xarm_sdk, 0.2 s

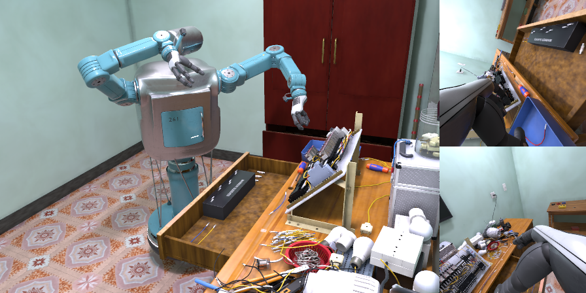R 506 3 1166, 42 68 -59, 83 -56 -5, 96, tips 15 -12 123, 21 106 124, 4 106 125. L 448 481 875, 36 30 -88, -70 71 -5, 32, tips 16 -15 109, 16 -79 109, 6 -44 74. Camera 1835 -293 1466, -89 25 -39, 29 96 -6
right.set_servo_cartesian([505.8, 3.4, 1166.1, -174.9, -53.4, 52.0])
right.set_gripper_position(850)
right.move_thumb(15.0, -12.0, 123.1)
right.move_index(21.2, 105.6, 124.3)
right.move_middle(4.0, 106.3, 125.3)
left.set_servo_cartesian([448.3, 480.5, 874.5, -177.0, 28.1, -133.7])
left.set_gripper_position(281)
left.move_thumb(15.6, -14.8, 108.7)
left.move_index(15.9, -79.5, 109.0)
left.move_middle(6.1, -43.6, 74.3)

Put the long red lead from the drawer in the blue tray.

right.set_servo_cartesian([505.9, 3.6, 1166.2, -174.9, -53.4, 51.9])
left.set_servo_cartesian([442.8, 475.2, 881.7, -176.7, 29.3, -133.9])
left.set_gripper_position(285)
left.move_thumb(15.5, -14.5, 108.8)
left.move_index(16.0, -79.5, 108.8)
left.move_middle(6.1, -44.0, 73.8)
